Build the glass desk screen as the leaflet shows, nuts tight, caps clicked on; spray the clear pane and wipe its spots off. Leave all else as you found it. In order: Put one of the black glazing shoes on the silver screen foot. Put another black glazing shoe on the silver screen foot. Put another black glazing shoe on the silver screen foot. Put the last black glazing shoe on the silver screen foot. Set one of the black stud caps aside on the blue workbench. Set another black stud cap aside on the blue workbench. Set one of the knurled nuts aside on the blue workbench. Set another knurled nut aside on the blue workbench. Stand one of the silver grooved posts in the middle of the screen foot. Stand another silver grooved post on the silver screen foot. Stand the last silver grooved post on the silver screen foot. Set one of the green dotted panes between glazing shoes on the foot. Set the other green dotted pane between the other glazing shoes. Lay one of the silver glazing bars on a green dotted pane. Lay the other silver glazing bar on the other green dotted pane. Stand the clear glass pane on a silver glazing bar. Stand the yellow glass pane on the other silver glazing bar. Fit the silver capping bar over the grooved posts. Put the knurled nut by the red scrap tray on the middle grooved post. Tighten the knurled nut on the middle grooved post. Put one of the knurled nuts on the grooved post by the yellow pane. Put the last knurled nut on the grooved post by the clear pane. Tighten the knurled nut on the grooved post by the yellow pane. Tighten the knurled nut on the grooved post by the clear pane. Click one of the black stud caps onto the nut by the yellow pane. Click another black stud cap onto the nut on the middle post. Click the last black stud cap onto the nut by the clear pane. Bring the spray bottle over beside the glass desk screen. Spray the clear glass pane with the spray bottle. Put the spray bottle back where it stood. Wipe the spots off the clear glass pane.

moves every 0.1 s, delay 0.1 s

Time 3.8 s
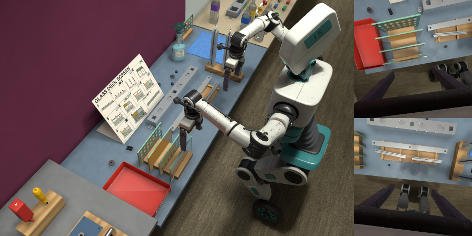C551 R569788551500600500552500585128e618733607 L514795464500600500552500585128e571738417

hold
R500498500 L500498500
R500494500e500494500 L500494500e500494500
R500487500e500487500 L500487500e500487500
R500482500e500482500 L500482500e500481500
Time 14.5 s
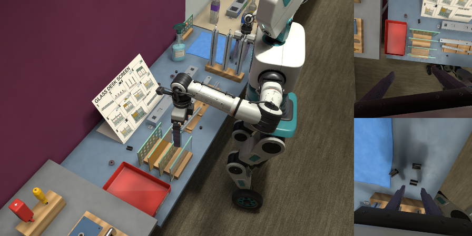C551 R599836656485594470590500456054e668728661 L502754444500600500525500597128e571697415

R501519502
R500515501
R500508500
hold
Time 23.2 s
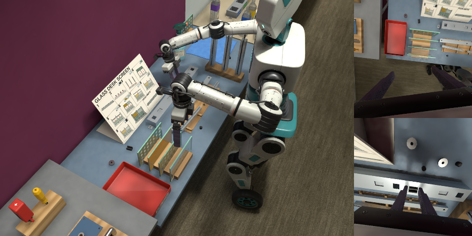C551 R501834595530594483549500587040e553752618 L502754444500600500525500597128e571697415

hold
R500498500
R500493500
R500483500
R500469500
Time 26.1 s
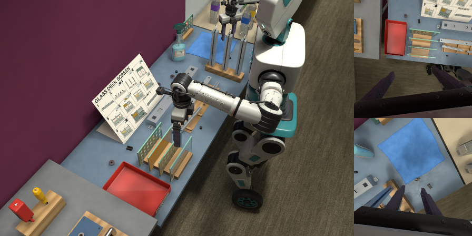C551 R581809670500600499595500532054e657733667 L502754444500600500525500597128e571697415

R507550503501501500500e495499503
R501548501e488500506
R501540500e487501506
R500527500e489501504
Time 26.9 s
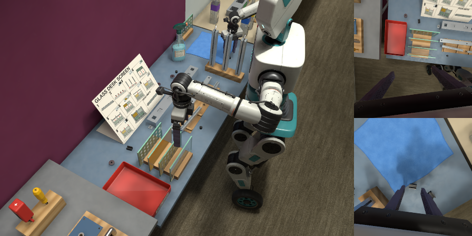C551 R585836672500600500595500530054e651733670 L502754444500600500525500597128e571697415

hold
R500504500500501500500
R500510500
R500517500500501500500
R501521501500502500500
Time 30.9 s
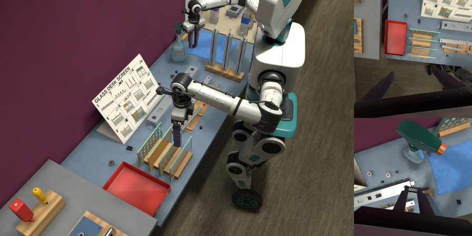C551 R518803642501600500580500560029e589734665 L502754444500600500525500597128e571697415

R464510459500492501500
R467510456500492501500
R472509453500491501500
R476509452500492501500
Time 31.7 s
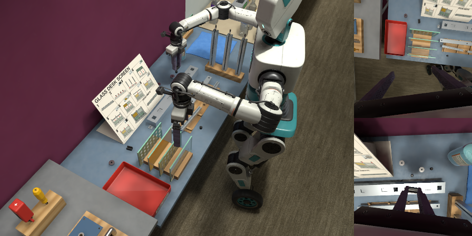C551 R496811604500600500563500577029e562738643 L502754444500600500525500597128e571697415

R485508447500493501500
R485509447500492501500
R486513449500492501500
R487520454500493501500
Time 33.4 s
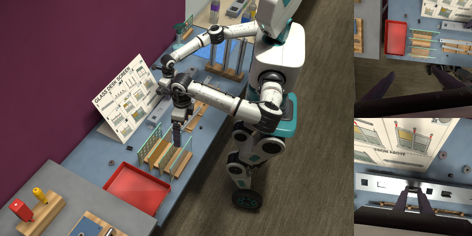C551 R486835569500600501549499587029e550751604 L502754444500600500525500597128e571697415

hold
R500501500
hold
hold
R500501500500500500510
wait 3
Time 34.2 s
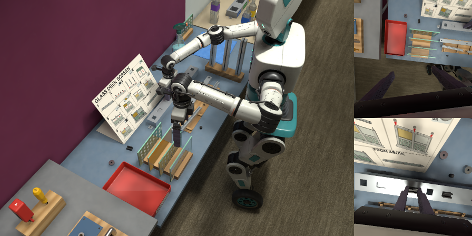C551 R486835569500600501549499587029e550751604 L502754444500600500525500597128e571697415

hold
hold
R500497500
R500491500
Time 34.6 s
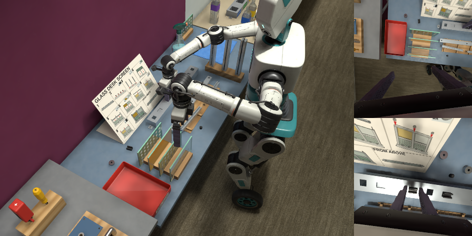C551 R486836569500600501549499587039e550751604 L502754444500600500525500597128e571697415

R500479500
R500466500
R500456500
R500450500
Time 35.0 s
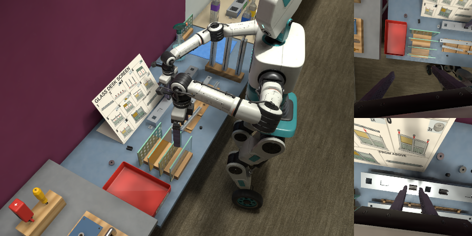C551 R486824569500600501549499587039e549744608 L502754444500600500525500597128e571697415

R500447500
R500446500
R501447501
R501447503
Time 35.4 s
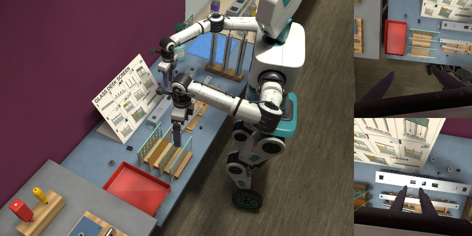C551 R486801569500600501549500587039e549732611 L502754444500600500525500597128e571697415

R502448510500500500500
R504451518
R507459528501500501500
R509468538
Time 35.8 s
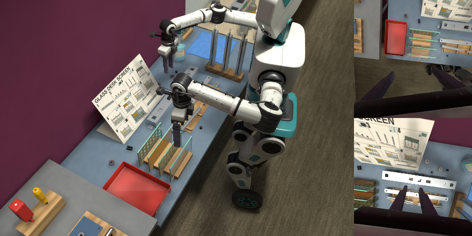C551 R487779575499600501549500587039e551722617 L502754444500600500525500597128e571697415

R510479546501499502500
R511489550501499502500
R512498552502499502503
R512504552
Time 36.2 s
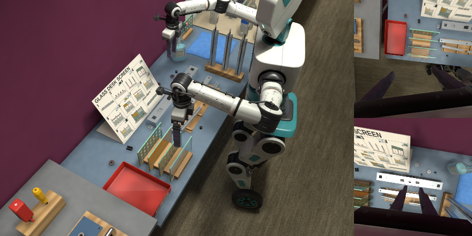C551 R492771595495600502548500588039e559719635 L502754444500600500525500597128e571697415

R512508552501500501500
R512509552501500502500
R513509551502499502500
R514509551502499502500
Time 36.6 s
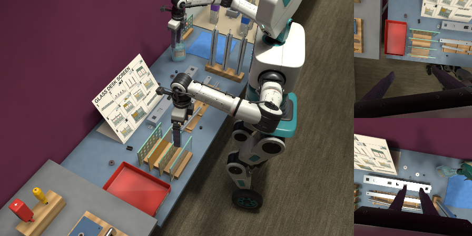C551 R497774618492600504547500588042e570723650 L502754444500600500525500597128e571697415

R517509550501499502500
R521509549501499502500
R525509546502500503500
R528510543502500503500e541504525
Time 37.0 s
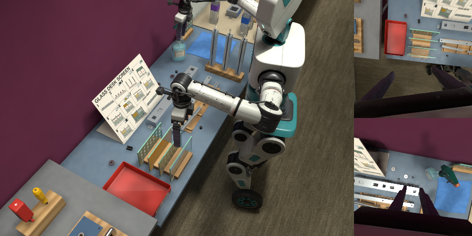C551 R504778637489599505546500589042e581725660 L502754444500600500525500597128e571697415

R532509540502499503500
R536509537501499502500
R541510533501499502500
R543510528501500503500
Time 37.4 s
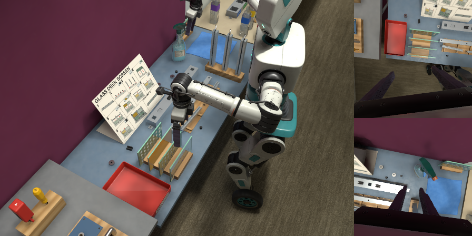C551 R520782657484598508545500589042e606729672 L502754444500600500525500597128e571697415

R546510524502500502500
R548510519502499502500
R550509514501499502500
R551509511501499502500
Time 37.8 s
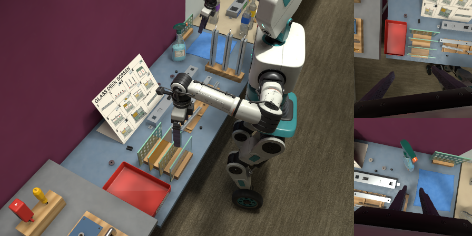C551 R538786666479597510544500590042e625731674 L502754444500600500525500597128e571697415

R552508508501500502500
R552508505501500501500e559504485
R552508503501499501500e558505478
R552509502500499502500e559507471 Le500501500
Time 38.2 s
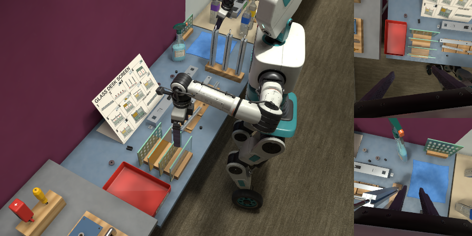C551 R564790669475596512543500590042e658734667 L502754444500600500525500597128e571697415

R553510502500499502500e557507464
R552511503501500502500e555506458
R550515503501500501500e549506455
R548520503501499501500
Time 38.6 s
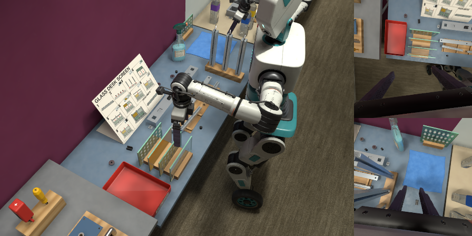C551 R587795670471595513543500591042e683737649 L502754444500600500525500597128e571697415

R539522502501499501500
R526520501500500501500
R517519501e511494483
R514519502500500500500e505464492
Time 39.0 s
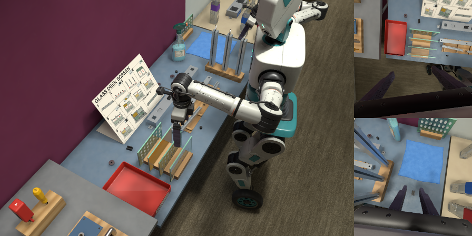C551 R601804671469594514541500591042e693736635 L502754444500600500525500597128e571697415

R513520501501500500500e495437501
R510531500e483445514
R505544501e478470525
R503548501e474488531
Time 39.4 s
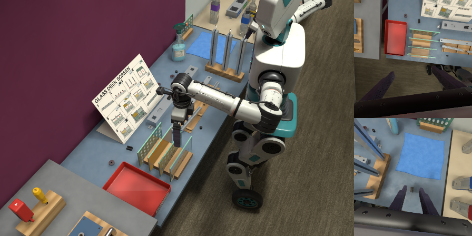C551 R606816671470594514541499591042e687716640 L502754444500600500525500597128e571697415

R501544500e474499531
R500532499e482505522
R500520500e490506513
R500509500e495503506
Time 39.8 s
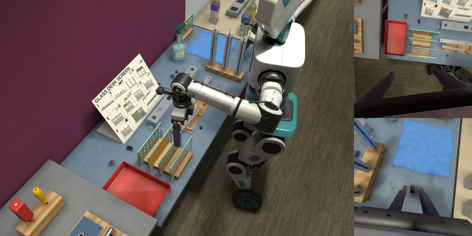C551 R607832671469594514541500591042e679716649 L502754444500600500525500597128e571697415

hold
hold
hold
R500504500
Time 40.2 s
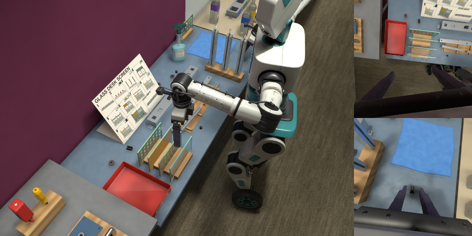C551 R607834671469594514541500591042e678717651 L502754444500600500525500597128e571697415

R500510500
R500517500500500501500
R500521500
R500518500
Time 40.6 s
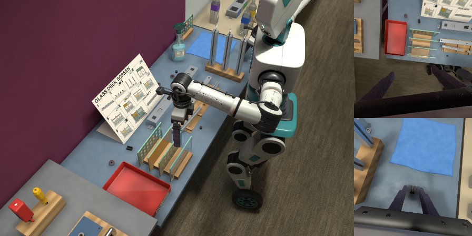C551 R607840671469594514542500591042e677722653 L502754444500600500525500597128e571697415

R500512500
R500506500
hold
hold
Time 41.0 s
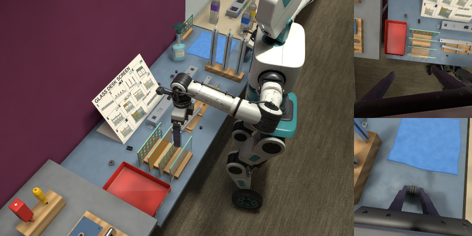C551 R607844671468594514542500591042e676724654 L502754444500600500525500597128e571697415

R500500500500500500460
R500500500500500500460
R500500500500500500460
R500500500500500500465
hold
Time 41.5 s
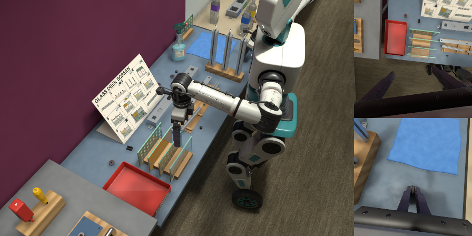C551 R607845671468594514542500591017e676724654 L502754444500600500525500597128e571697415

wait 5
R500493500
R500484500
R501471500e505478490
R499460500500501500500e507470485
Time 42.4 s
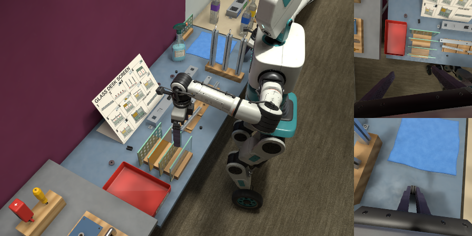C551 R607840671469594514542500591017e678719652 L502754444500600500525500597128e571697415

R493453501500503500500e506469484
R485450501500505500500e505476485
R474454503499508500500e500490495
R465460504499512500500e495504507
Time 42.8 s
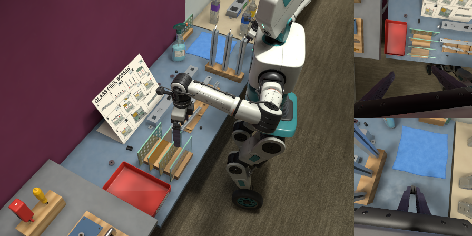C551 R604821672470594516546500589017e679709647 L502754444500600500525500597128e571697415

R458466505500515500500
R454470506501517501500
R451473506500518501500
R451475506500518500500
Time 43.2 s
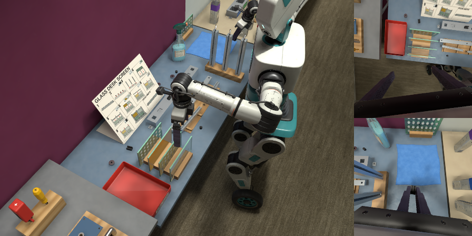C551 R587806674474594522563500577017e673713654 L502754444500600500525500597128e571697415

R451475504500518500500
R452474501501518501500
R454473497501518501500
R456473494501519500500
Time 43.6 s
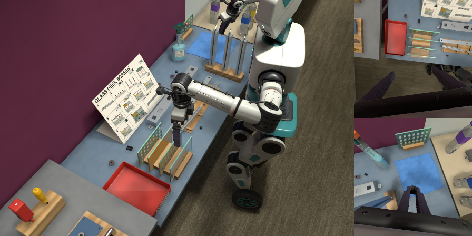C551 R563793675481594528584500554017e646729671 L502754444500600500525500597128e571697415

R458473489501519500500e430530512
R461473484501519500500e428521503
R464472479501519500500e429510496
R466474474500519500500e434493491
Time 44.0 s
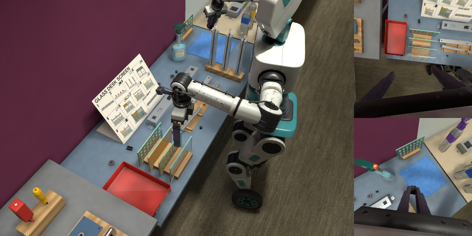C551 R547782671489594532595500531017e623738674 L502754444500600500525500597128e571697415

R470475471500517500500e447474489 Le500500500
R475475470500516500500e457463486
R477476467500516501500e462460483
R478475462500517501500e461460477
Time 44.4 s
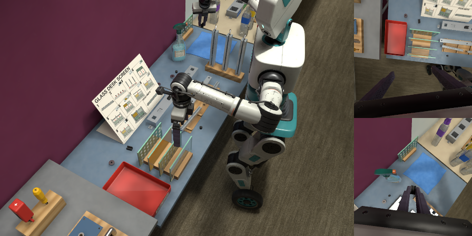C551 R533770657500594534600499502017e594725667 L502754444500600500525500597128e571697415

R478475457500518500500e461460471
R479477455500518500500e463463466
R479485453500518501500e467466463
R478495452500518501500e469471460
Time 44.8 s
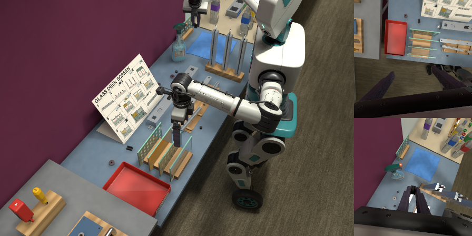C551 R523760638510594534597499474017e577708653 L502754444500600500525500597128e571697415

R480511458500516501500e474479463
R484530466499513501500e480488470
R490545477499509501500e485502482
R495552488499504501500e488515495
